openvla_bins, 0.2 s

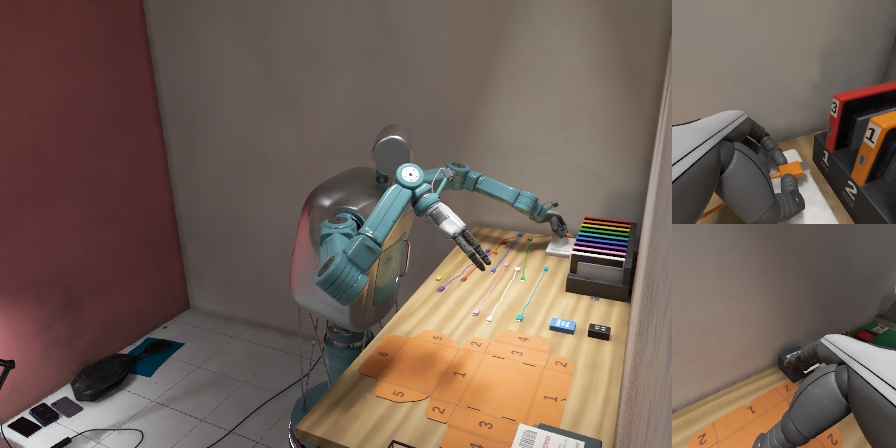R 314 63 1231, 65 69 31, 9 33 -94, 96, tips 15 -12 123, 21 106 124, 4 106 125. L 847 47 2009, 57 82 -3, -50 31 -80, 4, tips 18 -32 106, 18 -59 108, 6 -44 65. Base. Camera 804, -5 -94 -34

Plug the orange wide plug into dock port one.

128 128 128 128 128 128 255 128 128 128 128 128 128 128 128 128 137 139 131 128 127 128 0 128 128 128 128 128 128 128 128 128 128 128 128
